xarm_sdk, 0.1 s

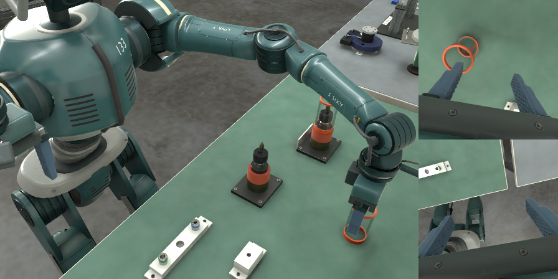R 257 -282 343, 0 0 -100, 0 -100 0, 110. L 635 177 130, 0 1 -100, 6 -100 -1, 74. Base. Camera 707 -419 767, -46 61 -65, 80 60 0
right.set_servo_cartesian([257.5, -281.9, 342.7, -179.9, 0.0, 0.0])
right.set_gripper_position(850)
left.set_servo_cartesian([635.1, 177.1, 130.3, -179.6, -0.1, 3.7])
left.set_gripper_position(574)
base.move(0.0, 0.0, 0.0)

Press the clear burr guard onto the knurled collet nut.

right.set_servo_cartesian([257.3, -281.9, 342.9, -179.9, 0.0, 0.0])
left.set_servo_cartesian([634.3, 186.5, 129.3, -179.6, -0.1, 3.7])
